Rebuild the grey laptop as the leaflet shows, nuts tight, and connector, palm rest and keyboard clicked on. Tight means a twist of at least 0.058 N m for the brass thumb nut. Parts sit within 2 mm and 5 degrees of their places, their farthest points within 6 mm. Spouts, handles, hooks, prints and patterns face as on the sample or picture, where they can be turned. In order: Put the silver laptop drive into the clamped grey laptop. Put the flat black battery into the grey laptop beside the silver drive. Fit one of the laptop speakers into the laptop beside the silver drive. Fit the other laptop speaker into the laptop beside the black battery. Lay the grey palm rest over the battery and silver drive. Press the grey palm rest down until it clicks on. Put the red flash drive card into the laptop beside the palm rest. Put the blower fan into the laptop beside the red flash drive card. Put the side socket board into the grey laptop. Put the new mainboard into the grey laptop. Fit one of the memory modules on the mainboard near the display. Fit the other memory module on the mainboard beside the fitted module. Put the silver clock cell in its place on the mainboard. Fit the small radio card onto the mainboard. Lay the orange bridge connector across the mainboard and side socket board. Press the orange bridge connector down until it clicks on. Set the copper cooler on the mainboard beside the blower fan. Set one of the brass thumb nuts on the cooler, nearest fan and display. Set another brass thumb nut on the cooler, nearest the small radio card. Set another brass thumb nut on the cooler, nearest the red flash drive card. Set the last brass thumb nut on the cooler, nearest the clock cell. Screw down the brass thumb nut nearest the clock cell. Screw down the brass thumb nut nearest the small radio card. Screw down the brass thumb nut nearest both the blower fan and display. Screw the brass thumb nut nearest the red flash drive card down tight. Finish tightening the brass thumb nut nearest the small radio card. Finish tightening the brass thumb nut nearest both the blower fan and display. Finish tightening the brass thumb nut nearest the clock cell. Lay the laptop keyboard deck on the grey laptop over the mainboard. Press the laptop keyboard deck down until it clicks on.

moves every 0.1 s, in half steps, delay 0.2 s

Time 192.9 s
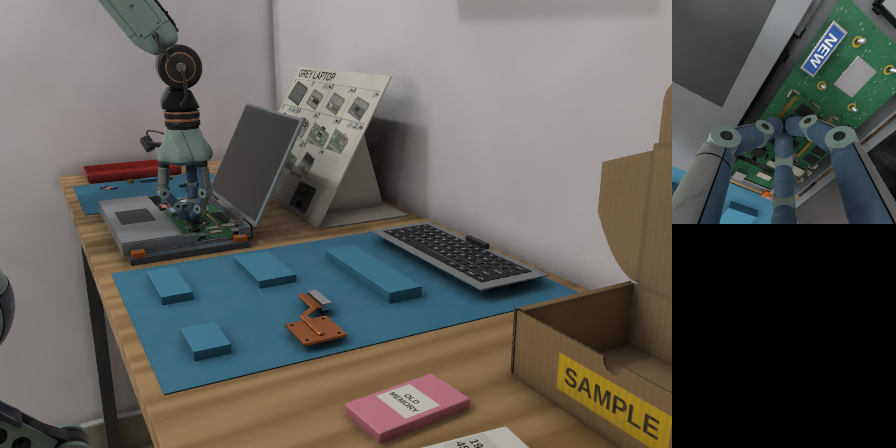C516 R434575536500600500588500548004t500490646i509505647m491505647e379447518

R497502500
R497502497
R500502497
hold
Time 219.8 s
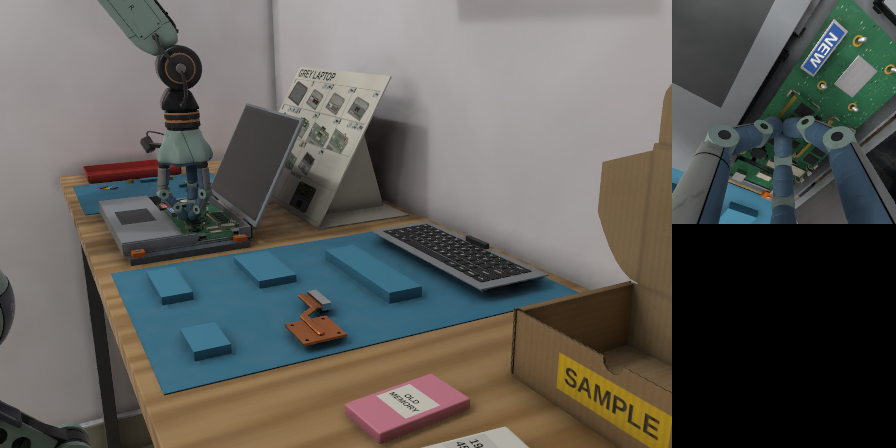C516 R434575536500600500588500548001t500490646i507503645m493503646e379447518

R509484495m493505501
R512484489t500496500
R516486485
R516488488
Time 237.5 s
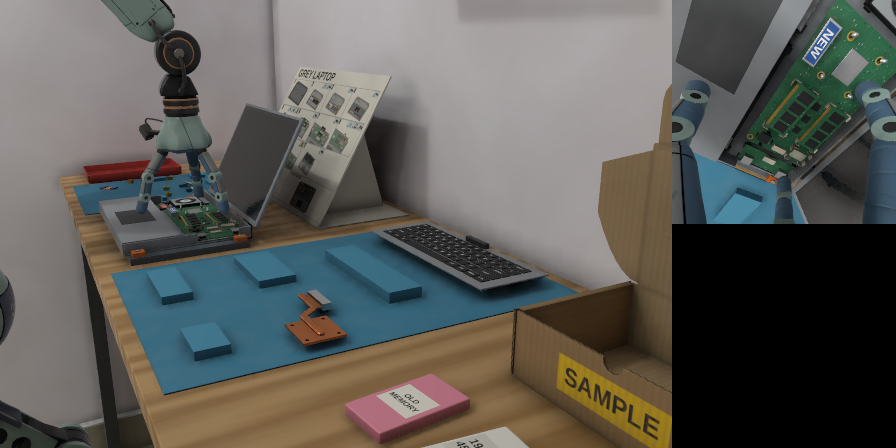C516 R434569535500600500588500548142t500418647i570541647m430541647e375445517

Rt500507500i496498500m504497500
Rt500506500
R500500503t500505500i496498500m504498500
R498500504500502500500t500503500i496498500m504498500
R498500504t500503500i497498500m504498500
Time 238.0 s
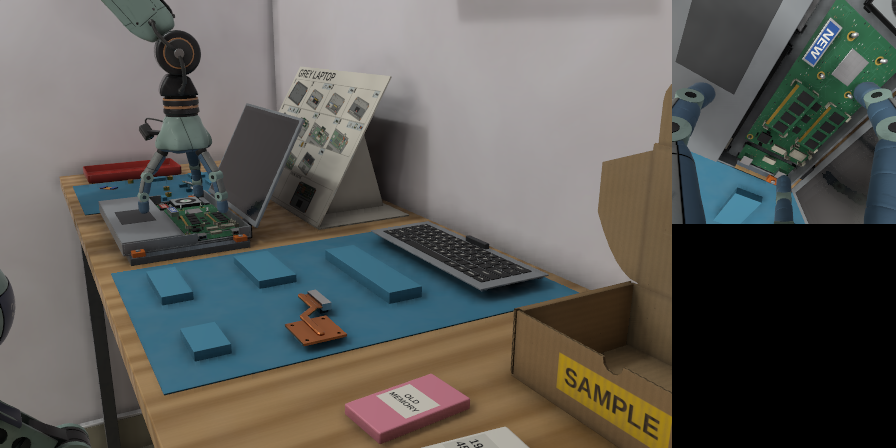C516 R434569535500600500588500548137t500424647i566539647m434538647e375445517

R498500504500502500500t500502500i497498500m503498500
R500502506500502500500t500503500i497498500m503498500
R500502506500502500500i497498500m503498500
R498500504500502500500t500503500i497498500m503498500
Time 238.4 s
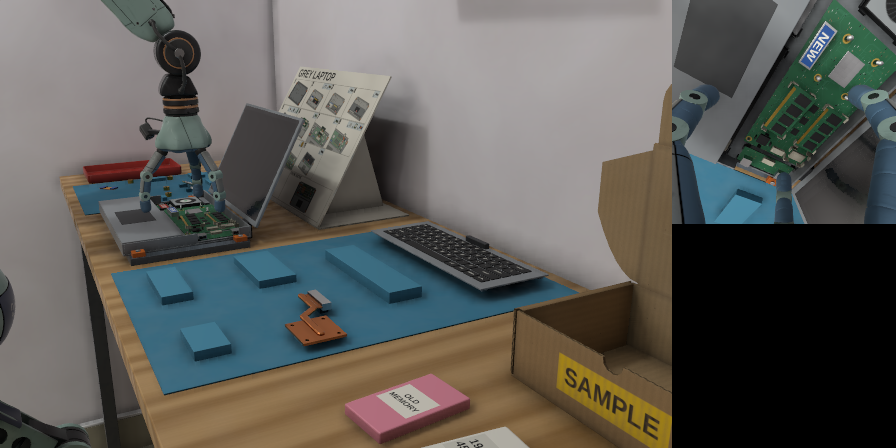C516 R434570536500600500589500546127t500428647i562536647m439535647e375445517

R498500504500502500500t500503500i497498500m503498500
R498500504500502500500t500503500i497498500m503498500
R498500504t500503500i497498500m503498500
R498500504500502500500t500503500i497498500m503498500
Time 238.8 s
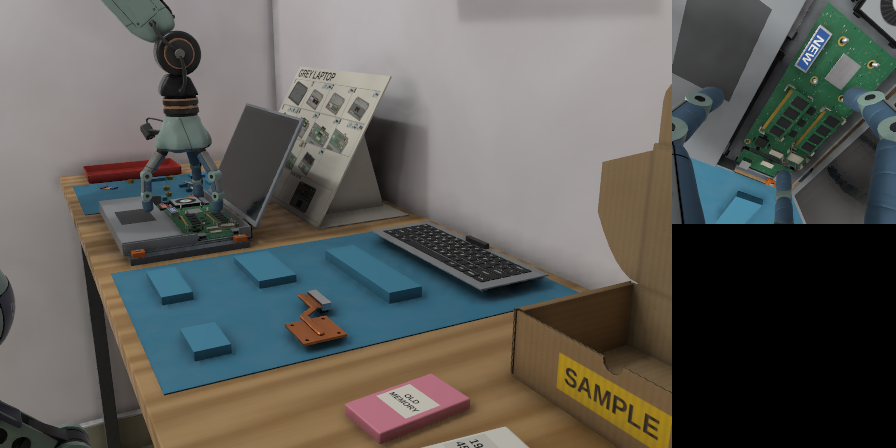C516 R433570537500600500590500545119t500432647i558534647m442533647e375445517

R498500504t500503500i497498500m504498500
R500500506500502500500t500503500i497498500
Rt500498500i496498500m504498500
R498502504500502500500m504498500
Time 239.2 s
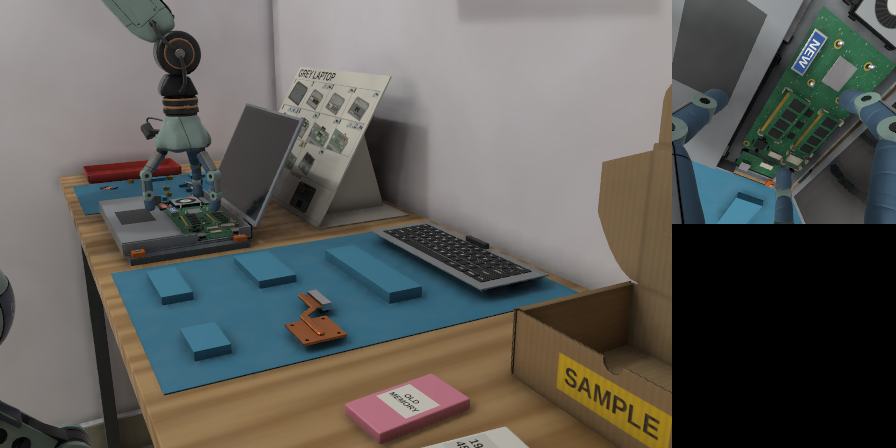C516 R433570538500600500590500543111t500435647i555531647m446531647e375445518

R498502504i496498500
R498500504500502500500i496498500m504498500
R500500506500502500500m504498500
R500500506500502500500i496498500m504498500
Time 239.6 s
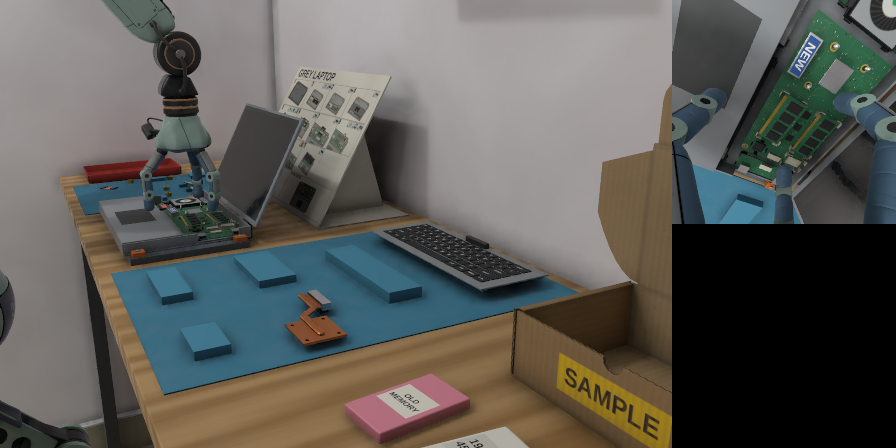C516 R433570539500600500591500542106t500433647i550529647m450529647e375445518

R498500504500502500500i496498500m504498500
R498500504500502500500i496498500m504498500
R498500504500502500500i496498500m504498500
R500500506500502500500i496498500m504497500
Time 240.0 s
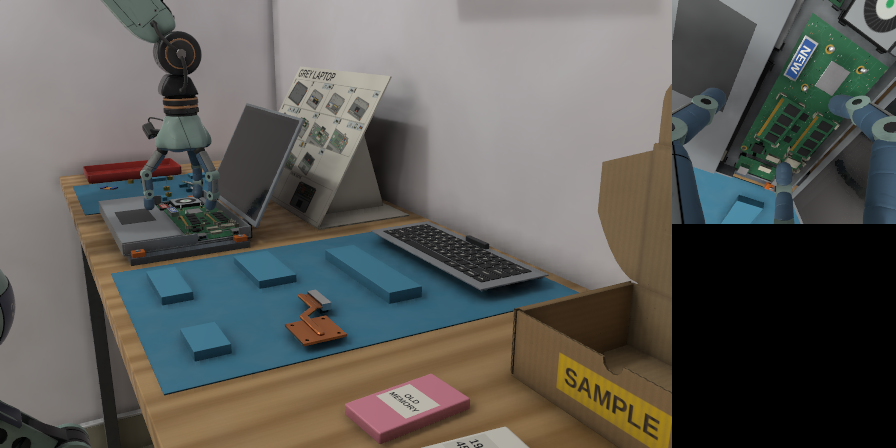C516 R433570540500600500591500541100t500433647i546527647m455526647e375445518

R500500506500502500500i496497500m504497500
R498502504500502500500i496497500m504497500
R498502504500502500500i496497500m504498500
Ri496498500m504498500
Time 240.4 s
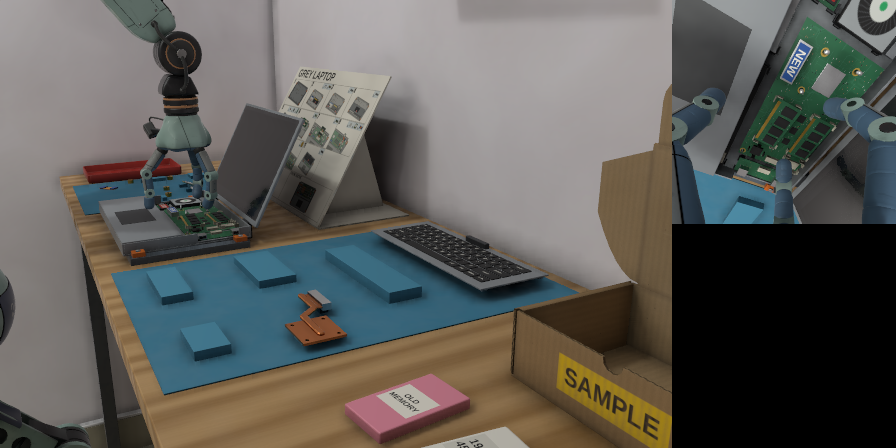C516 R432570541500600500592500539092t500432647i542524647m459523647e375445519

Ri496498500m505498500
R500502500i495498500m505497500
Ri495497500m505497500
R500504500i495497500m505497500
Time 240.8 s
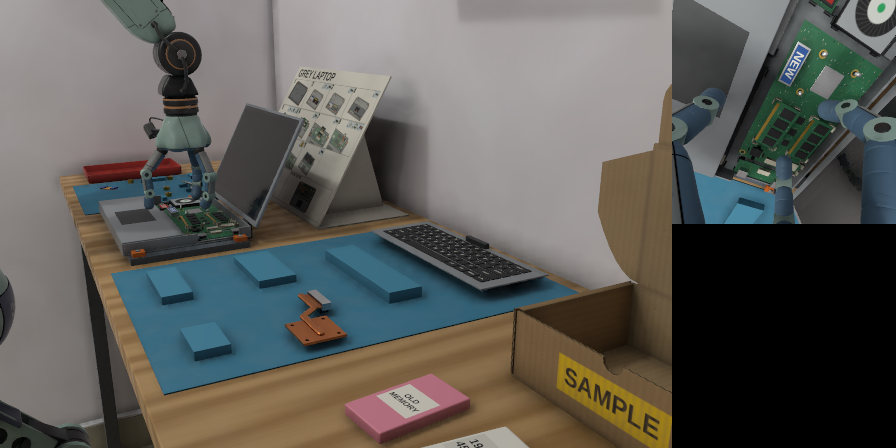C516 R432570542500600500592500539085t500432647i537522647m464521647e375445519

Ri495497500m505497500
R500502500i495497500m505497500
R500502500i495497500m505497500
R500504500i495497500m505497500
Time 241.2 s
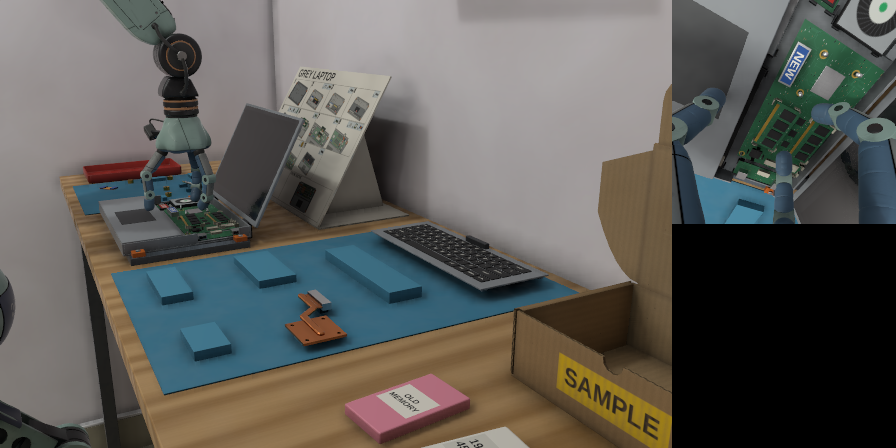C516 R432571542500600500592500539076t500432647i531518647m470517647e376445519

Ri495497500m505497500
R500502500i495497500m505497500
R500502500i495497500m505497500
R500504500i495497500m505497500
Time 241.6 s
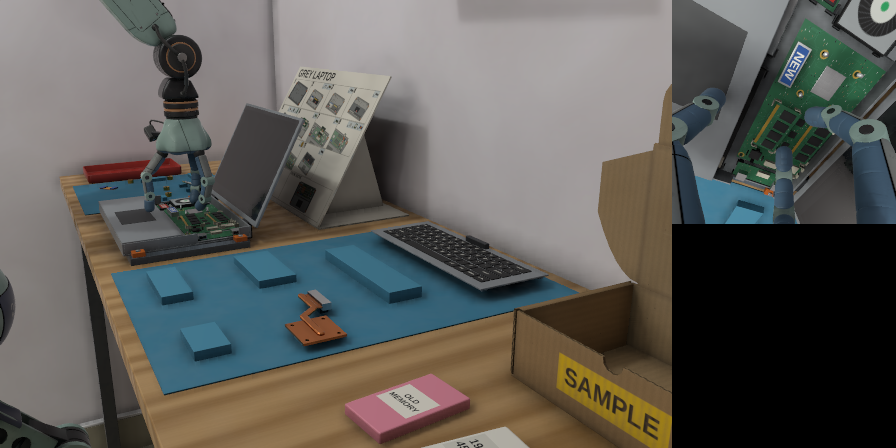C516 R432571542500600500592500539067t500432647i525515647m476514647e376446519

Ri495497500m505497500
R500502500i495497500m505497500
R500502500i495497500m505497500
R500504500i495497500m505497500
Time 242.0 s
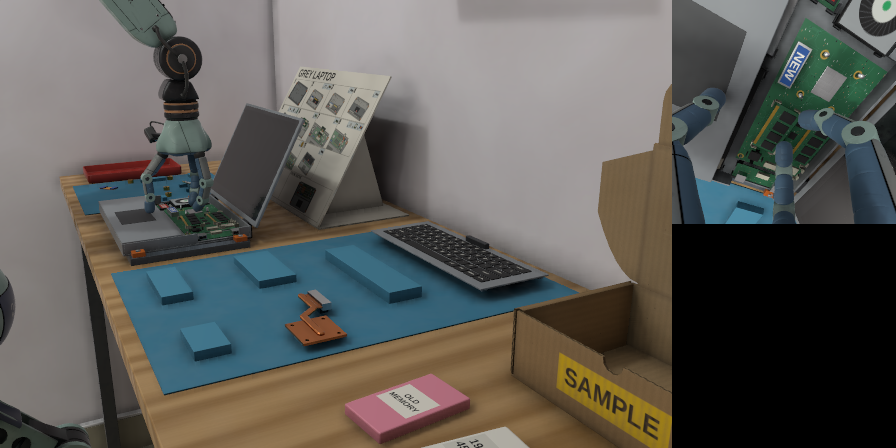C516 R432572542500600500592500539058t500432647i520511647m482511647e376446519

R500506500i495497500m505497500
R500506500i495497500m505497500
R500506500i495497499m505497499
R500506500t500502500m502499499
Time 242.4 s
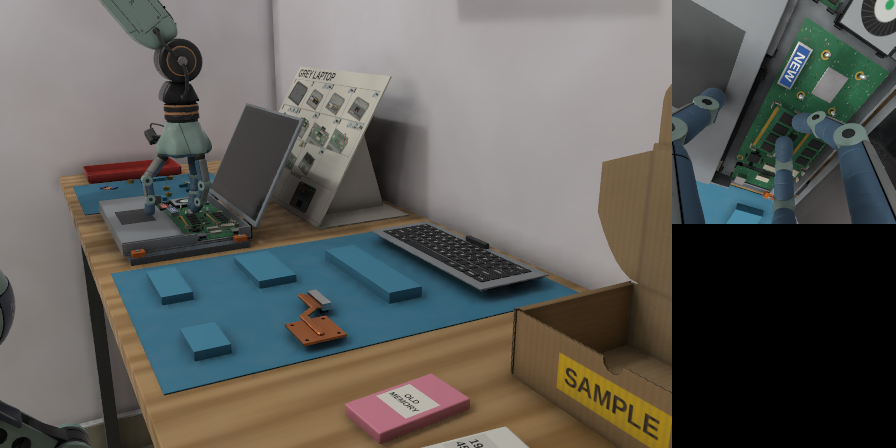C516 R432573542500600500592500539049t500432647i514508647m487507647e377446519

R500506500t500513500i495497497m505497497
R500508500t500518500i490494494m510494494
Rt500523500i485491491m515491491
Rt500521499m513493492
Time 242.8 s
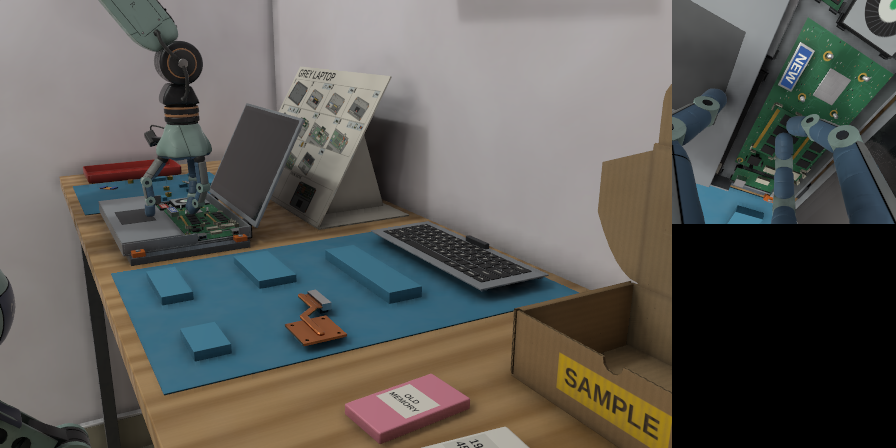C516 R432574541499600499592501539037t500436646i507504644m493504644e378446520

Rt500518499i488495493m512495493
Rt500515499i487496494m512497494
Rt500513499i488497494
Rt500513500m511498494
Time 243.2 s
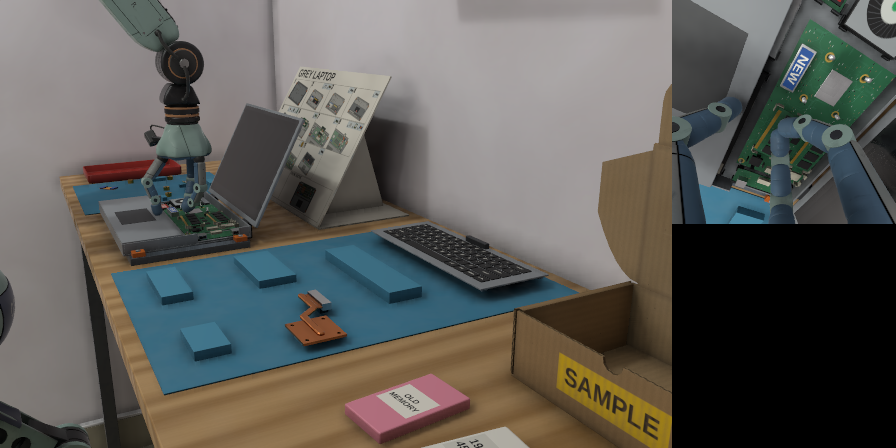C516 R432574541498600499592502539026t500449646i506499643m495498643e378447520

Rt500512499
Rt500512499i489498493m510498493
hold
Rt500510499i490498494
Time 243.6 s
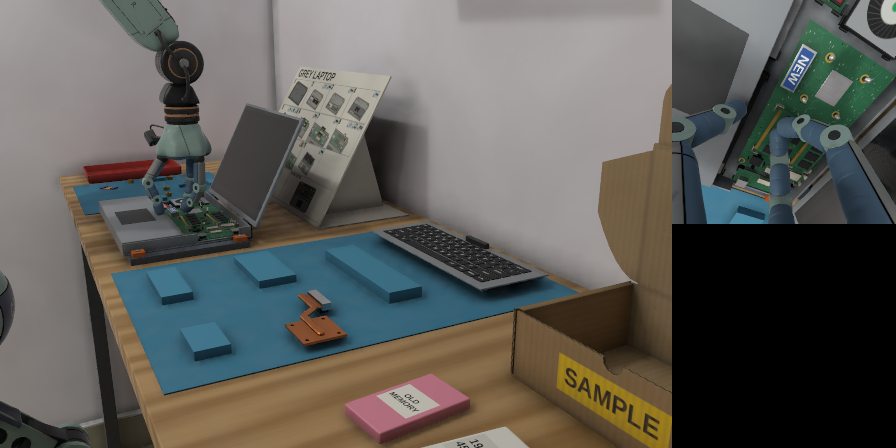C516 R432574541498600499592502539023t500455646i505497642m494497642e378447520

Rm509499494
Ri491499494
Ri492499494
Rm509499495
Rm508500495
Ri493499495
Ri493499496m507500496
hold
Ri493499496m506500496
Ri494499496
hold
R501500501500500500500
Ri495499497m505499497
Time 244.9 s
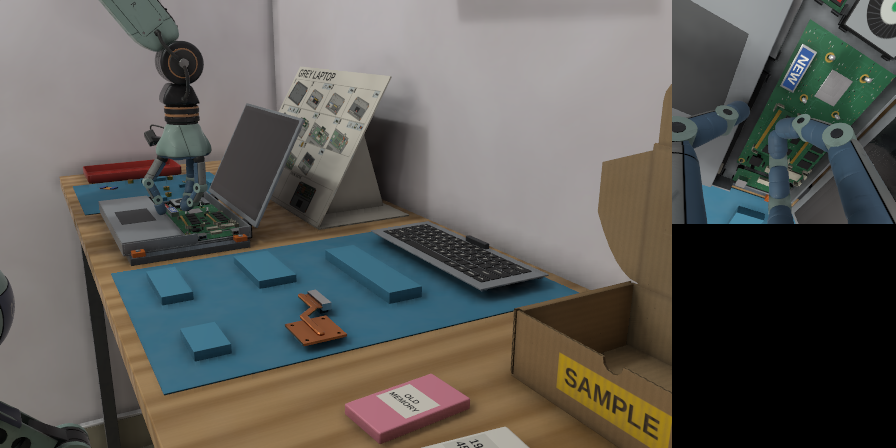C516 R432574541498600499592502539023t500455645i506497640m494496640e378447520

hold
Rt500501500
Rm505500497
Ri499499498m501498498
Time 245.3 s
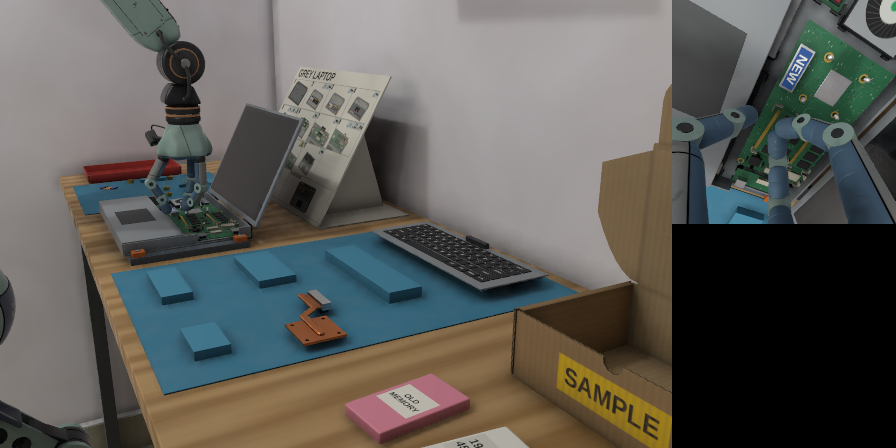C516 R432574542498600499592502539018t500464645i506497640m494496640e378447520

Rt500495501i515507505m485507505
Rt500489502i536520508m465519508
Rt500487501i541528506m460528506
Rt500489501i529522502m471523502
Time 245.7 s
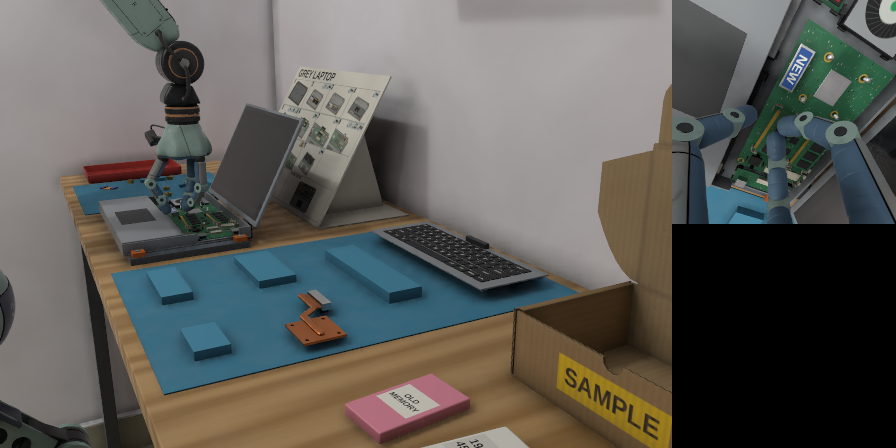C516 R432574542498600499592502539037t500460646i520503645m480502645e378447520

Rt500489501i513512499m487513499
Rt500488501i503504499
Rt500487501i499501500m500502500
Rt500485501m501501500
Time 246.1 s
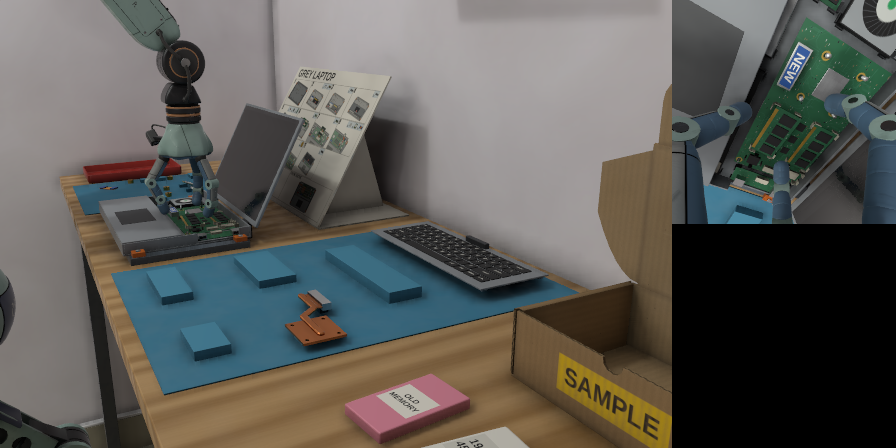C516 R432573542499600499592501539082t500457646i547524647m453524647e378447520

R494502497t500484501m502500500
Rt500483501i499500500m502500500
Rt500482500i499500500
Rt500481500i498500500
Rt500499501i496499500m504498500
Rt500502501i496499500
Rt500503501i496498500m505498500
Rt500504500i496498500m505498500
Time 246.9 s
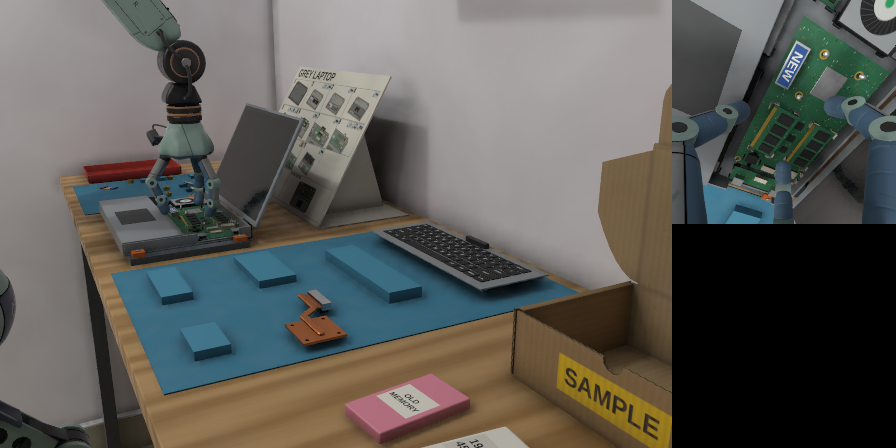C516 R432573542499600499592502539078t500458646i543524647m457524647e378447520

Rt500504500i495498500m505498500
Rt500505500i495498500m504498500
Rt500505500i495497500m504498500
Rt500505500i495497500m504497500
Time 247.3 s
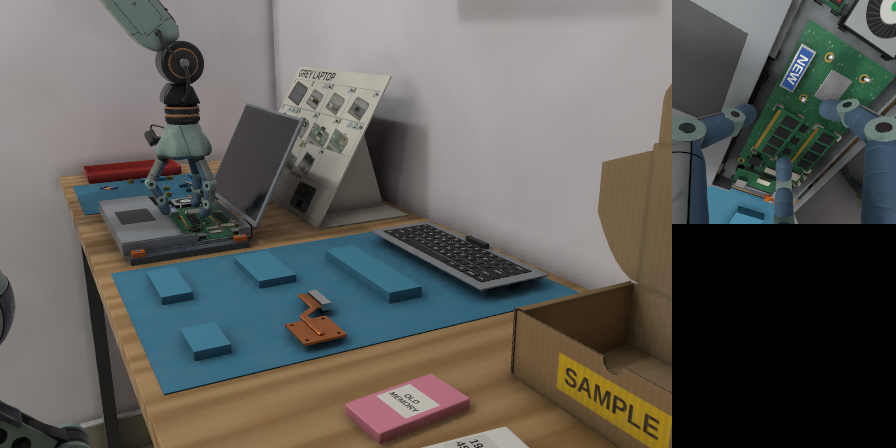C516 R432574541498600499592502539067t500463646i538522647m462522647e378447520

Rt500505500i495497500m504497500
Rt500505500i495497500m504497500
Rt500504500i495497500m505498500
Rt500504500i495497500m505498500
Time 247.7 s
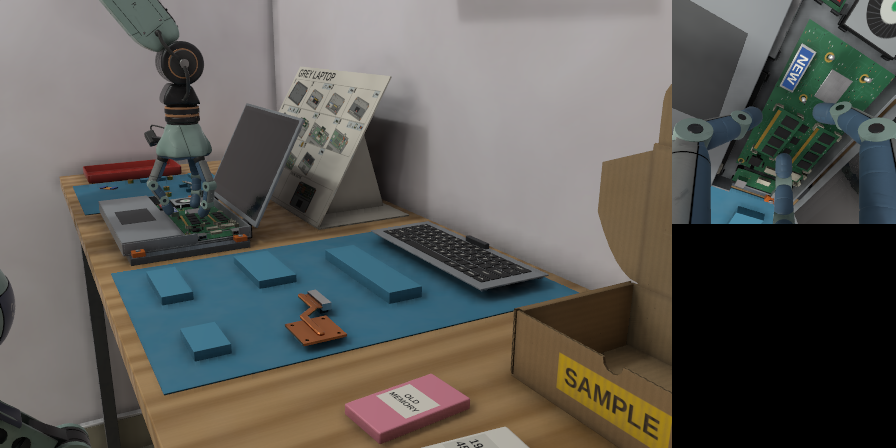C516 R432574541498600499592502539055t500470646i533519647m467519647e378447520

Rt500504500i495497500m505498500
Rt500504500i495497500m505497500
Rt500504500i495497500m504497500
Rt500504500i495497500m504497500
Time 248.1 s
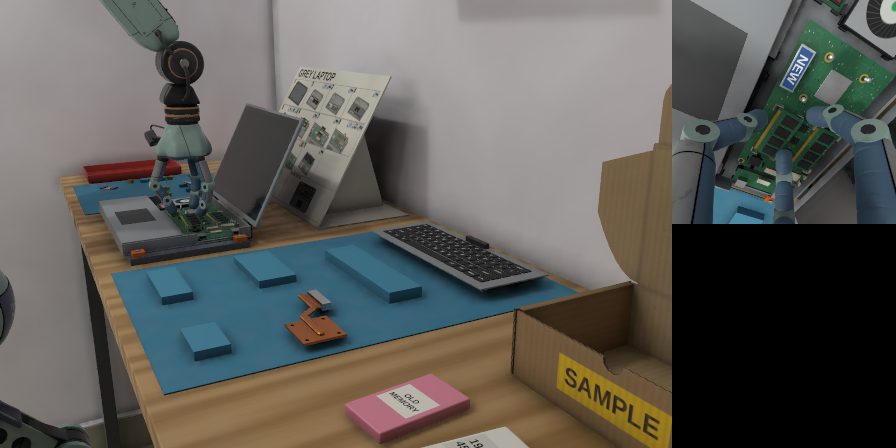C516 R432574541498600499592502539043t500475646i527516647m472516647e378447520

Rt500504500i495497500m505497500
Rt500504500i495497500m505498500
Rt500504501i495497500m505498500
Rt500504501i495497500m505497500
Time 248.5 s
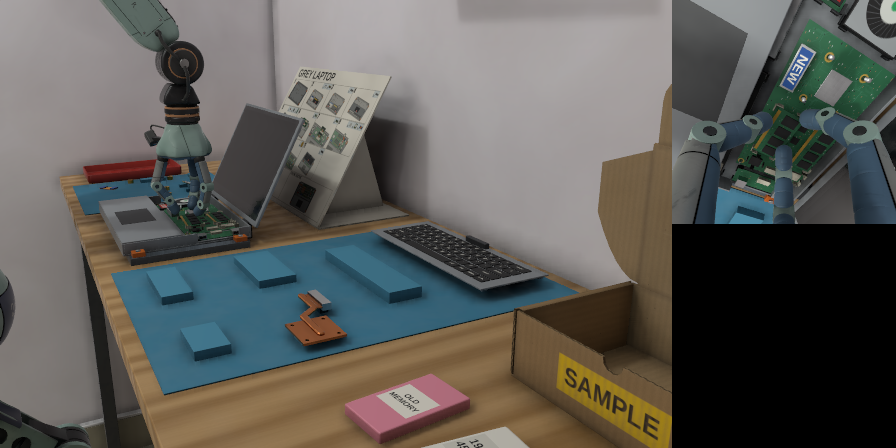C516 R432574541498600499592502539031t500480646i521512647m478513647e378447520

Rt500505500i495497500m505497500
Rt500506500i495497500m505497500
Rt500505500i495497500m505497500
Rt500503500i494497500m505497500
